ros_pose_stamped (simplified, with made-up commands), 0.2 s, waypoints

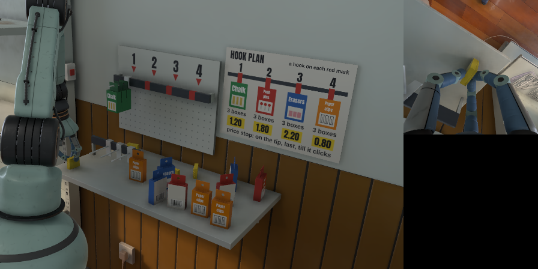R 315 267 41, 16 -13 -98, 3 99 -12, 12, tips 0 -19 147, 9 7 145, -8 7 145. Base. Camera -575 -799 626, 81 48 -34, 53 -85 6
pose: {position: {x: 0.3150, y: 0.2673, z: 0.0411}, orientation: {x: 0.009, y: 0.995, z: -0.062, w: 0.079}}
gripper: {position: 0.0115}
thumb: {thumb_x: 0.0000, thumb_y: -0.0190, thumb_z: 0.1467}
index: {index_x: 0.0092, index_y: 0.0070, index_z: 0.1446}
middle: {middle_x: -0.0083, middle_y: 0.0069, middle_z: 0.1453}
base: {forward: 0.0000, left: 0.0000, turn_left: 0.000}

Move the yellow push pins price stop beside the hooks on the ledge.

pose: {position: {x: 0.3149, y: 0.2668, z: 0.0378}, orientation: {x: 0.011, y: 0.995, z: -0.067, w: 0.079}}
gripper: {position: 0.0000}
thumb: {thumb_x: 0.0000, thumb_y: -0.0113, thumb_z: 0.1432}
index: {index_x: 0.0064, index_y: 0.0030, index_z: 0.1425}
middle: {middle_x: -0.0037, middle_y: 0.0013, middle_z: 0.1415}
base: {forward: -0.0001, left: 0.0001, turn_left: 0.000}
